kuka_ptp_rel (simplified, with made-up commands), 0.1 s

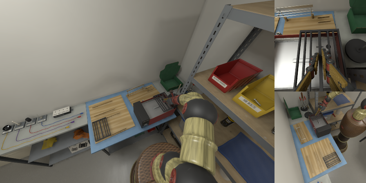R joints 41 -16 95 61 63 30 78, 545 -278 193, 58 8 -81, 13 -99 -1, 10. Torso joints 413. Base. Camera 51 165 1051, 62 -19 -76, -29 -96 0

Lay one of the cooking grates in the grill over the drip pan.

PTP_REL {A1 0.04, A2 0.60, A3 0.59, A4 -0.82, A5 0.59, A6 -0.14, A7 -0.71}
GRIP(0.0)
